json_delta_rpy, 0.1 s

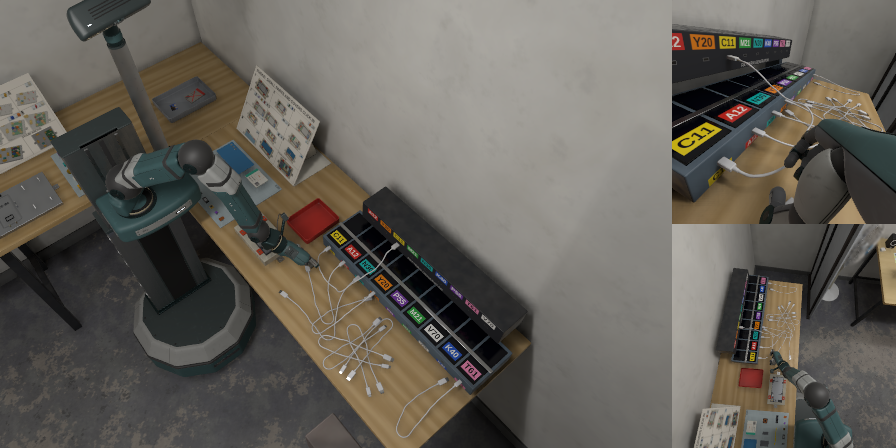R 498 384 52, -4 50 -86, 100 7 0, 16, tips 17 25 106, 17 69 108, 7 43 75. Base. Camera 1367 -139 1703, -46 34 -82, 63 78 -3

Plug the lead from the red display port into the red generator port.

{"arm": {"position": {"x": -0.7, "y": -9.1, "z": -1.1}, "rotation": {"roll": -2.3, "pitch": -0.6, "yaw": 2.0}}}
